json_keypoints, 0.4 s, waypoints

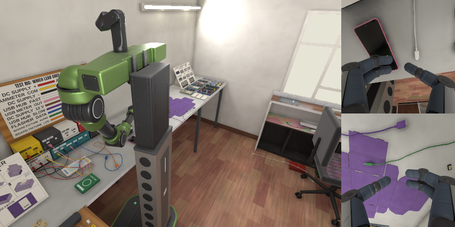R 219 -848 926, 0 0 -100, 99 12 0, 28, tips 0 -23 129, 12 22 130, -12 22 130. L 147 -365 868, 1 8 -100, -59 -81 -7, 23, tips 0 21 129, 12 -19 130, -12 -20 130. Base. Camera -449 709 1757, 28 -82 -50, -94 -33 2
{"right": {"points": [218.7, -848.2, 1046.0, 195.0, -850.8, 926.0, 242.6, -845.1, 926.1], "thumb": [0.0, -22.8, 129.3], "index": [11.5, 22.2, 130.4], "middle": [-11.5, 22.2, 130.3]}, "left": {"points": [146.5, -374.7, 987.5, 134.6, -382.3, 866.4, 159.7, -347.7, 869.4], "thumb": [0.0, 20.6, 129.2], "index": [11.5, -19.0, 130.3], "middle": [-11.5, -19.5, 130.5]}, "base": [0.0, 0.0, 0.000]}

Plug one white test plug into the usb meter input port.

{"right": {"points": [218.6, -848.2, 1046.0, 194.8, -850.8, 926.0, 242.7, -845.0, 926.1], "index": [11.5, 22.6, 130.4], "middle": [-11.5, 22.3, 130.4]}, "left": {"points": [106.1, -404.0, 973.6, 97.1, -418.2, 852.9, 110.4, -377.7, 854.7], "thumb": [0.0, 20.7, 129.2], "index": [11.5, -18.5, 130.2], "middle": [-11.5, -19.6, 130.4]}, "base": [0.2, 0.0, 0.000]}
